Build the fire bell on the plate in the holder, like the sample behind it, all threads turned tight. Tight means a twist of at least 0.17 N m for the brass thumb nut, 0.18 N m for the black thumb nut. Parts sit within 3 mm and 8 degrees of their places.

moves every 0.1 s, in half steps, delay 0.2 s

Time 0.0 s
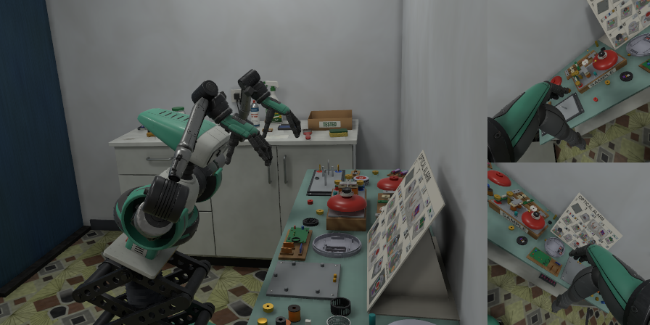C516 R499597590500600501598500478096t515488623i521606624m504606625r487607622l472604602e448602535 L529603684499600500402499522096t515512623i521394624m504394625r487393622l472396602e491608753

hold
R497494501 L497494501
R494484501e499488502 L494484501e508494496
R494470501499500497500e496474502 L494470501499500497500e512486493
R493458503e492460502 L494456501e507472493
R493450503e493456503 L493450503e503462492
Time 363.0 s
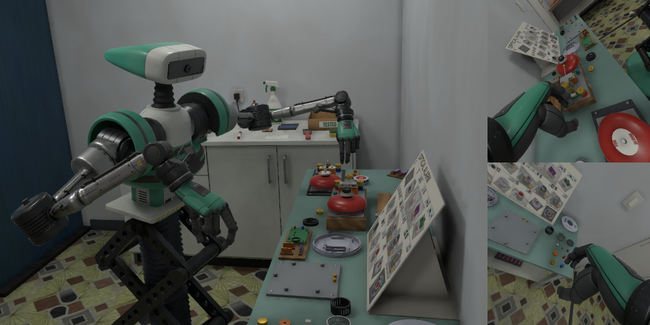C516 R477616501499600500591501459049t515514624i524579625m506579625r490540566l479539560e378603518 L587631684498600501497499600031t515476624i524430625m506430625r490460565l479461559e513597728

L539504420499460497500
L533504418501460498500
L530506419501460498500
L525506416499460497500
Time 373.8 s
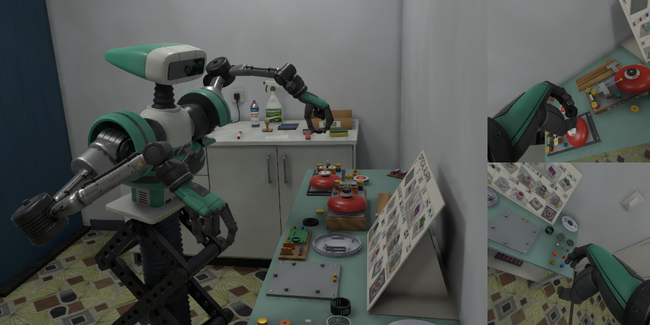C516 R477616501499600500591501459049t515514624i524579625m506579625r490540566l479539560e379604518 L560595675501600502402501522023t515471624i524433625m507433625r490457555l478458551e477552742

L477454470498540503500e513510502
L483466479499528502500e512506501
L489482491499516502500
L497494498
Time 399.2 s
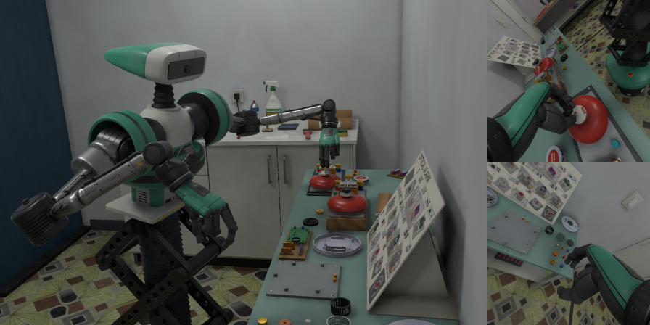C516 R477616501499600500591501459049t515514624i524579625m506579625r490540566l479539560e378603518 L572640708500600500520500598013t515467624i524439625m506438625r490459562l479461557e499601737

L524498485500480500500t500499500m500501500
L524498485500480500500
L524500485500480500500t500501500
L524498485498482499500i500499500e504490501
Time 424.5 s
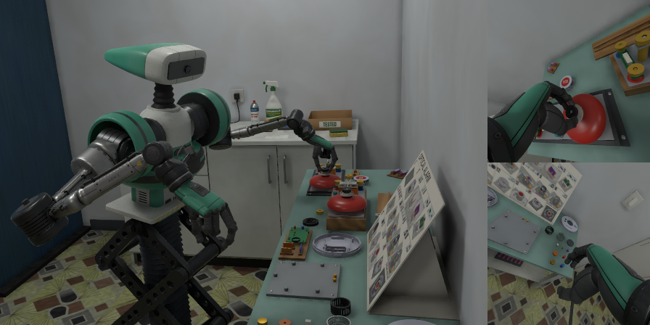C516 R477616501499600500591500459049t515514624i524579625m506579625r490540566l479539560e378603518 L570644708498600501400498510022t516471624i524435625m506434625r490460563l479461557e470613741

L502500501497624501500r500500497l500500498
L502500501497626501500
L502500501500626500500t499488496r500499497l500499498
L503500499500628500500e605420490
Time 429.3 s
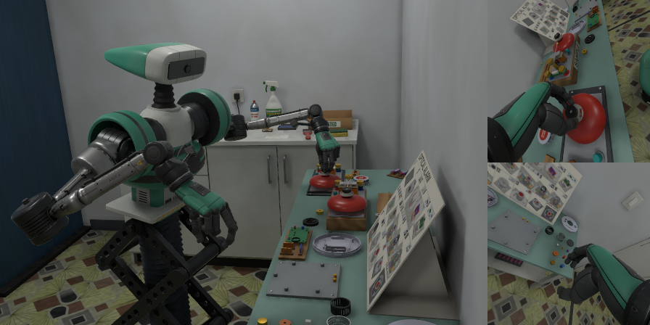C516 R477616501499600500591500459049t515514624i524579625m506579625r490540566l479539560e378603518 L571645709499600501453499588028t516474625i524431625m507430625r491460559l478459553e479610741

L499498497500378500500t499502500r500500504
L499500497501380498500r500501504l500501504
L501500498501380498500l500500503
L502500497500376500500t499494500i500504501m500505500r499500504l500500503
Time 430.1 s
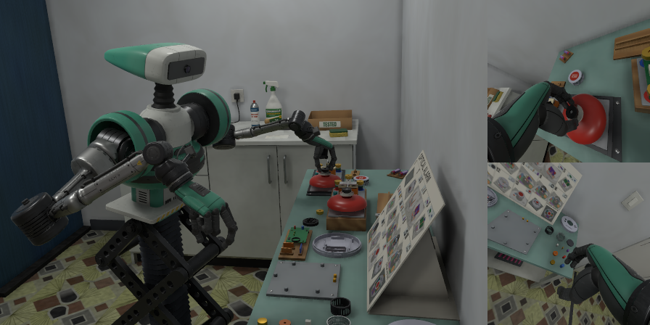C516 R477616501499600500591500459049t515514624i524579625m506579625r490540566l479539560e378603518 L571644708500600499419499442026t515473625i524433626m507433626r490460566l479461560e482612740

L497500501501556503500t502489497i499505499m499503498r500499498l500500498
L497502501501602503500t503485495i499506497m499505497r500500497l501500497e424518510
L499500502502622501500t501486496i499507498
L499500502500624500500r500500497l501499497
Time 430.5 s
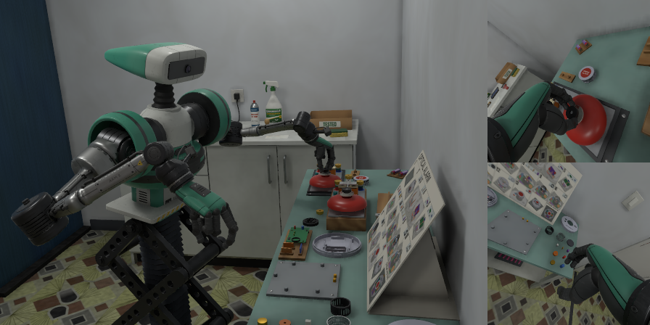C516 R477616501499600500591501459049t515514624i524579625m506579625r490540566l479539560e378603518 L571644708499600500415499448023t516472625i524434626m506434625r490460565l478461559e476613740

L501500503498622499500t499488497r500500497
L501500503498622499500l500500498
L499500502500622500500r500500497l500500498
L500500500500624500500
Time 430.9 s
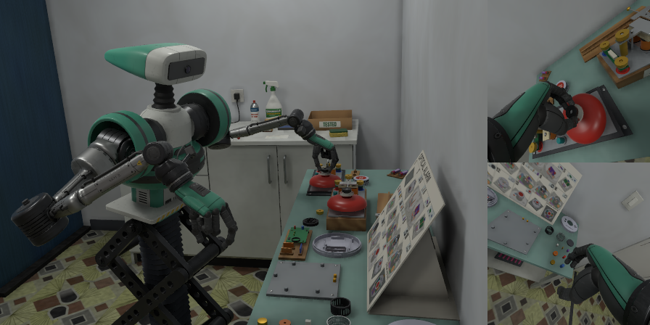C516 R477616501499600500591500459049t515514624i524579625m506579625r490540566l479539560e378603518 L571645709499600501405499530022t516471624i524434626m506434625r490460561l479460555e471612741

L500500500497626501500t499489497i499509498r500499497l500499498
L500500500497626501500
L500500500499626502500e605422490
L500498500500610500500i498507498r500499498l500499498
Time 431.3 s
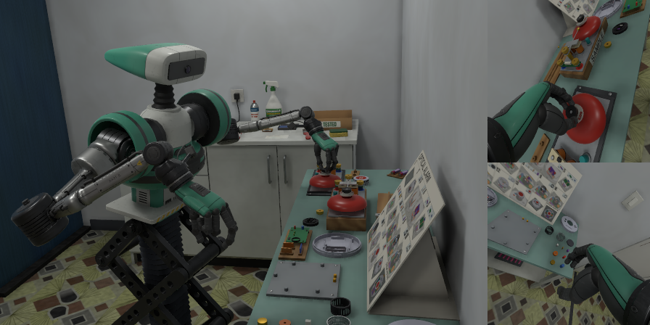C516 R477616501499600500591500459049t515514624i524579625m506579625r490540566l479539560e378603517 L571645709499600500461499592022t515471624i524435626m506434625r490460558l478459553e486605741

L502498501500566500500
hold
Lt500491497i499505498m501504498r500498499
Lt499492498m501504499
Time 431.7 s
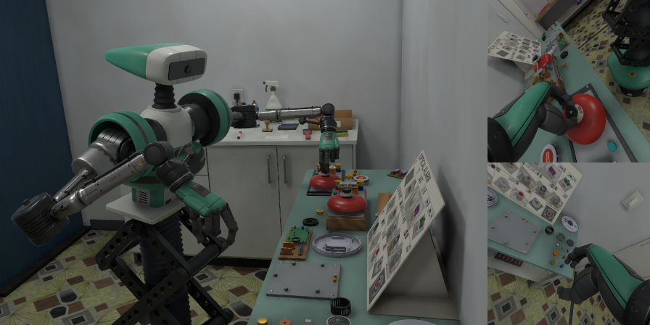C516 R477616501499600500591501459049t515514624i524579625m506579625r490540566l479539560e379603517 L571645709499600501521500598022t515471624i524435626m506434625r490459556l478458551e498593739

L500498500500502500500t500495499i500503499m500503499r500499500
L500498500500504500500t500499500i500501500m499501500r500501500
L500498500500490500500t500501500i500500501m499500500
L498500499500444500500t500501500i499499500m500499500r500501500
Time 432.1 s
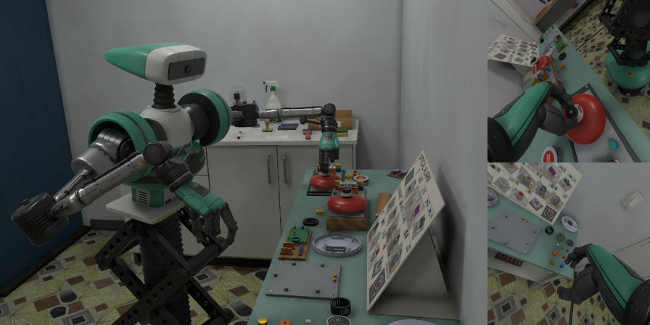C516 R477616501499600500591501459049t515514624i524579625m506579625r490540566l479539560e378603517 L571645709499600500522500598023t515471624i524434625m506433625r490457556l478458551e498593739

L498500499500402500500t500502500i499498500m500498500e412576516
L498500503500380500500t500502500i500497500m500497500
L498498503501376498500t500504500i500495500m500496500r500501502l500501501
L498498499501378498500i500497500m501498500r500501504l501502505
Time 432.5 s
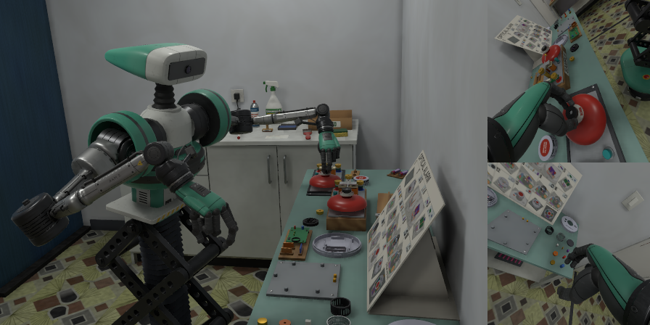C516 R477616501499600500591501459049t515514624i524579625m506579625r490540566l479539560e378603518 L571645709499600500478499597027t515474625i523432626m505432625r490458556l478458551e485605742

L499498497501380498500l500501504
L499498497500382500500r500501506l501502504e452528492
L498500499498382499500l501501504
L501500498498380499500r500500504l501501504e506522487
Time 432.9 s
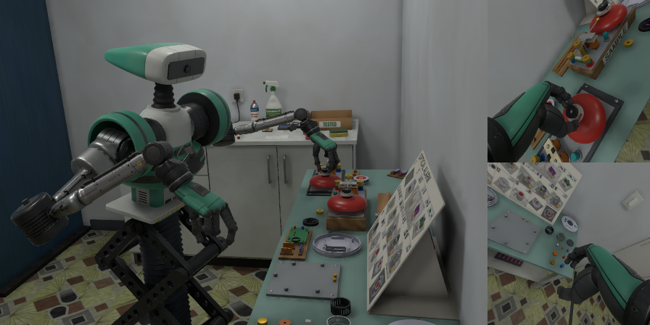C516 R477616501499600500591501459049t515514624i524579625m506579625r490540566l479539560e378603518 L571645709499600501412499548034t515478625i523429626m506429625r490459560l478460555e470612741

L501500498500376500500t500496500i500505500m500503500r500500503l500500503
L502500497502374501500t500494500i500507500m500505500
L501500498502382501500t500494500i500507500m500505500
L502498501503422499500t500494500i500502500m500505500
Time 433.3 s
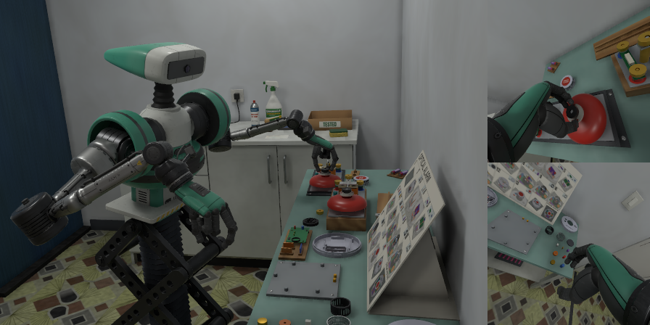C516 R477616501499600500591501459049t515514624i524579625m506579625r490540566l479539560e378603518 L571644708499600499406499466030t515476625i524431626m506431625r490460565l479461559e476615739

L499500502502472501500t501498499i500503499m500502499
L497500501501540503500t501492498i499505499m500503499r500499499l500500499e470500509
L497502501501592503500t502490497i499506498m500504498r500500497l501500497
L496500502502618501500t501490497
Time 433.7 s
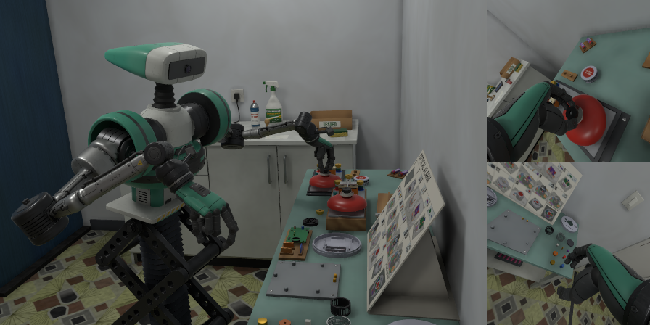C516 R477616501499600500591501459049t515514624i524579625m506579625r490540566l479539560e378603518 L571644708499600500428500430024t515473625i524435626m507433626r491460566l478461559e482614738

L498500503500624500500t499490497i499507498m500505498r500500497l501499497
L499500504498624499500t498489497i499508498r500500497l501499497
L501500503498622499500i499509498m499506498
L501500503498622499500r499500497l500500498
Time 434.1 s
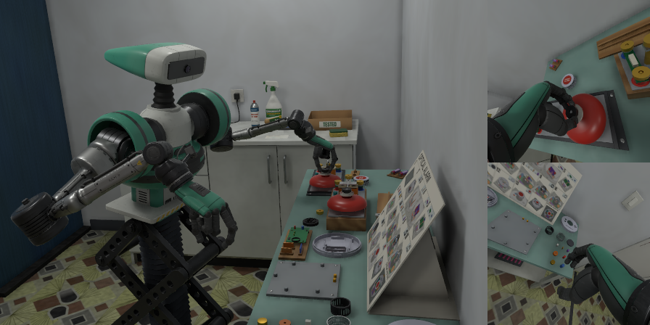C516 R477616501499600500591500459049t515514624i524579625m506579625r490540566l479539560e378603518 L571645708498600501400498492022t517471624i524435626m507434625r491460563l479461556e471615740

L501500503498624499500i499508498r499500497l500500498
L501500503498626499500l500500498
L502500501498626499500
L502500501498626499500r500499499l500499499e602428495
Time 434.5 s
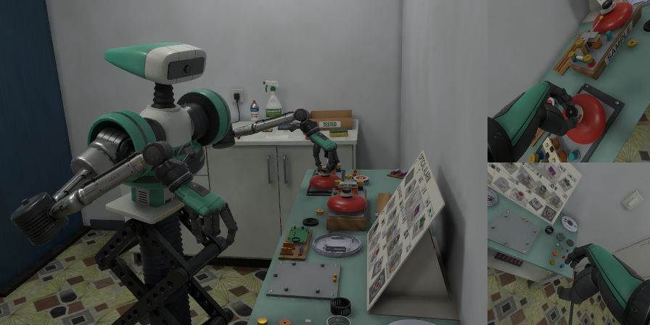C516 R477616501499600500591500459049t515514624i524579625m506579625r490540566l479539560e378603518 L571645708499600501436499577022t516471624i524435626m506434625r490460559l479460553e479610741

L502498501497622501500t499491498i499506499m500504499
L502498501500584500500t500496499i500502499m500502499
L501498503500534500500t501500500i500499500m500499500r500501501l500501501
L500500500500468500500t500501500i500499500m500498500
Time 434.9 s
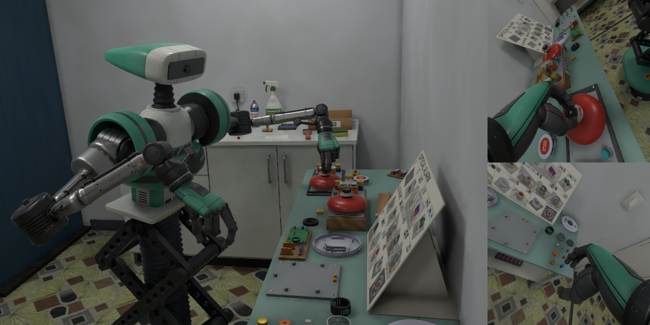C516 R477616501499600500591500459049t515514624i524579625m506579625r490540566l479539560e378603518 L571645709500600501506499600021t516472624i524436626m506434625r490459557l479459552e494599740

L499500502500414500500t499502500i500498500m500498500e426568513
L499500502500382500500t499502500i500497500m500497500
L498498503500374500500t500503500i500496500m500496500
L500496500498374499500m500498500
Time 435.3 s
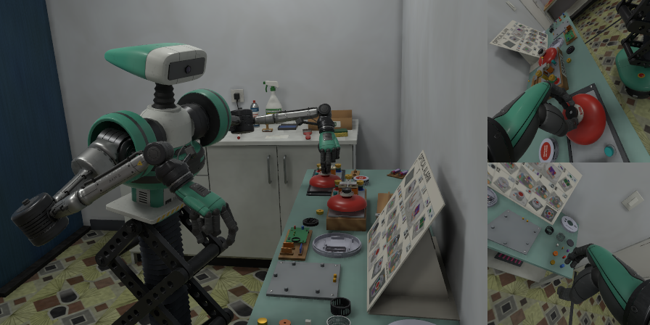C516 R477616501499600500591501459049t515514624i524579625m506579625r490540566l479539560e378603517 L571645709499600501484499599026t516474624i525433626m506432625r490460558l478460553e486605741

L498498499498376499500t500502500i499497500r500500502l501500502e421524503
L499498497500378500500l500500503
L499500497500380500500t499501500r500499504l500500503
L499502497501380498500r500499504l500500503
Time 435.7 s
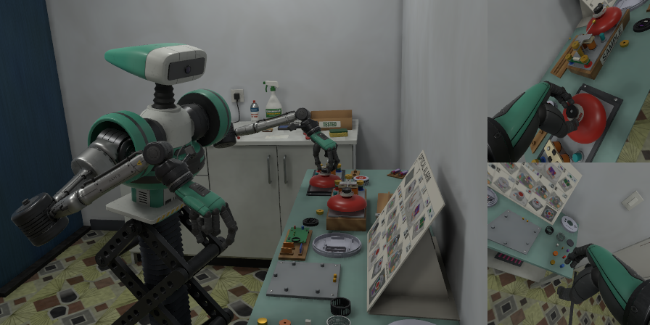C516 R477616501499600500591501459049t515514624i524579625m506579625r490540566l479539560e378603518 L571645709499600500414499551032t516476624i524429626m506429625r490461559l479461554e471612741

L501500498501378498500t499499500i500504499m501501500r500499505l501500504
L502500497500376500500t500495500i500507499m501505500r500500504
L503500499500378500500
L502498501502412501500t500496500i500504500m500505500
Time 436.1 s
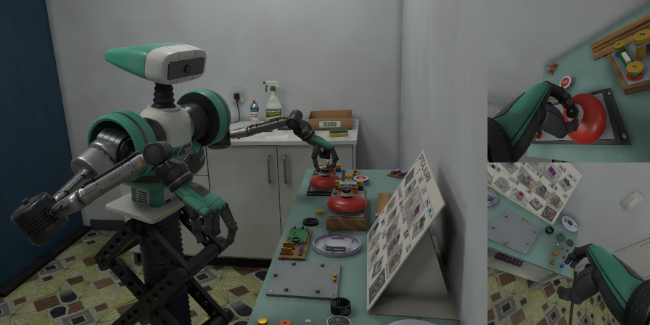C516 R477616501499600500591501459049t515514624i524579625m506579625r490540566l479539560e378603518 L570644708500600500405500470031t515476624i524431625m506430625r490460565l479461558e475613740

Lt500496500i500499500m499500500
L497500501501526503500t501496499i500501500m500502499r500500499
L496502502501582503500t501491497i499503499m500504498r500500497l500500498e434514509
L498502503502616501500t501489497i499505499m500506498
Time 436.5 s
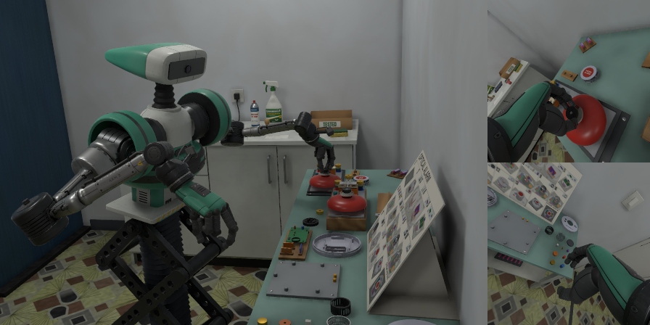C516 R477616501499600500591501459049t515514624i524579625m506579625r490540566l479539560e378603518 L571644708500600500429500429025t515473625i524434625m506433626r490460566l479461559e483612739

L499500504500624500500t499489497i499506498r500500497l501500497
L501500503500624500500r500500497
L501500503499622497500m500506498r500500497l501499498
L501500503498622499500r500500497l500500498
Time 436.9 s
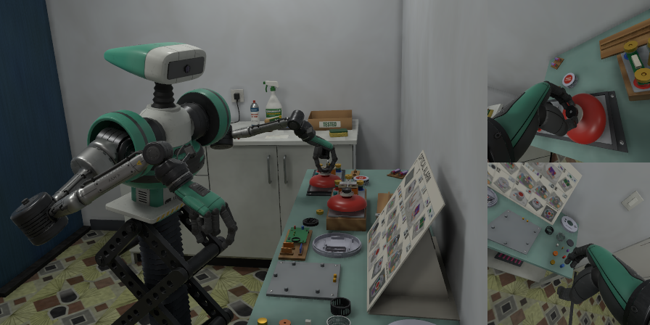C516 R477616501499600500591500459049t515514624i524579625m506579625r490540566l479539560e378603518 L570645708498600500400498499022t517471624i524434625m506434625r490460563l479460557e470613741

L501500503498624499500
L501500503498626499500t498490497r500500497l500500498
L502500501498626499500
L502500501499626502500
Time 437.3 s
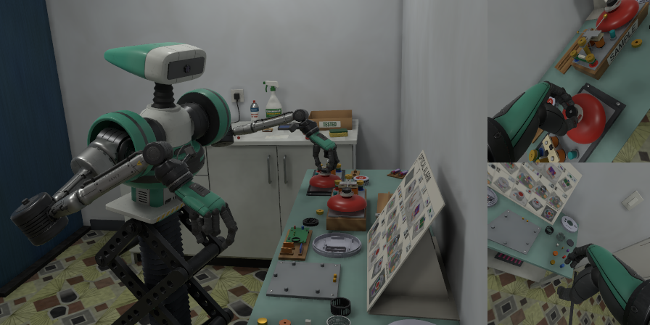C516 R477616501499600500591500459049t515514624i524579625m506579625r490540566l479539560e378603518 L571645709499600501425498567022t517471624i524434625m506434625r490460560l479460555e474610742

L503498499499624502500t498490497r499499498l500499498e607410487
L502498501499590502500
L502498501498542499500
Lr500498499l500499499
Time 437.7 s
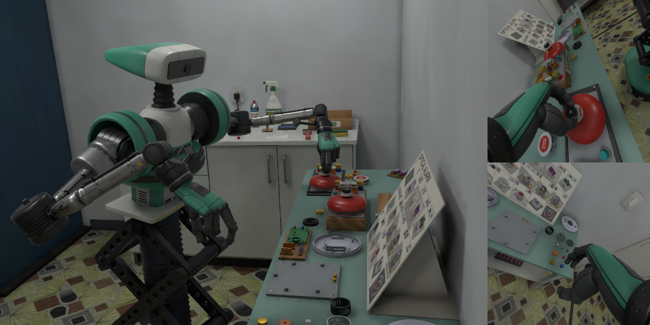C516 R477616501499600500591500459049t515514624i524579625m506579625r490540566l479539560e378603518 L571645709500600501512499599022t516471624i524435625m506434625r490460557l479459552e497595740

L499498502500500500500
hold
Lt498491498i500504499m500505498r500499500
L500498500500502500500t499496499i500502500m500502499
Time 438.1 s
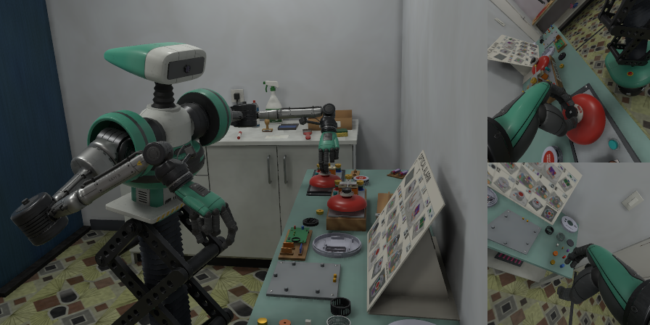C516 R477616501499600500591500459049t515514624i524579625m506579625r490540566l479539560e378603518 L571645709500600500522500598022t515471624i524435625m506434625r490458556l478458551e498594739

Lt501500500i500499500m500501500r500501500
L501500498500470500500t500501500m500499500r500501500
L501500498500422500500t500502500i500498500m500498500e432562515
L497500501500386500500t500502500i500498500m500498500
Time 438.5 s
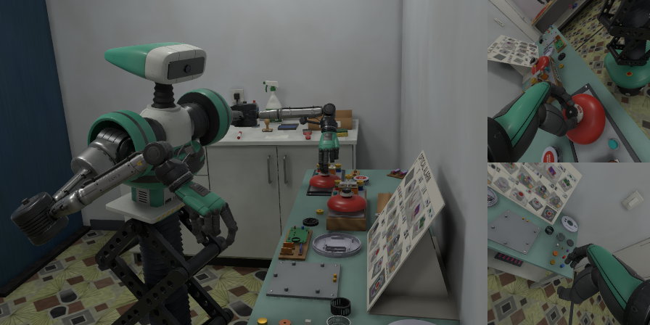C516 R477616501499600500591501459049t515514624i524579625m506579625r490540566l479539560e378603518 L571645709500600501521499598024t516472624i524434625m507433625r490458556l478458551e497595740

L496498502500376500500i500498500m500498500
L499498502500376500500i500499500
L500498500500380500500t500502500m500498500r500501502l500501502
L498500499501382498500i500499500r500500504l500502504
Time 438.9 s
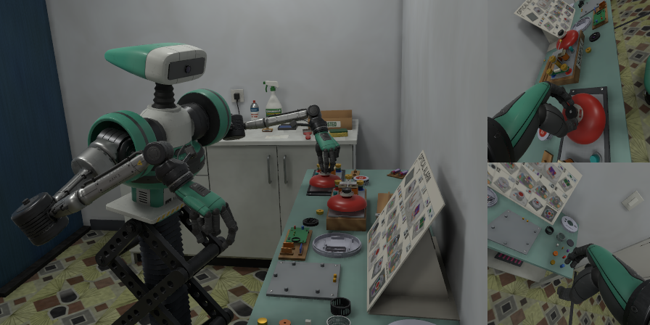C516 R477616501499600500591501459049t515514624i524579625m506579625r490540566l479539560e378603518 L571645709499600501457499590028t516474624i524432625m507431625r490458556l478458551e482607742

L498500499501382498500e462532489
L499500497498380499500r500500504l501501504
L502498497498378499500t500501500i500499500r500500503l501501504
L501500498500376500500t499496500i500504500m500505500r500501506l501501505
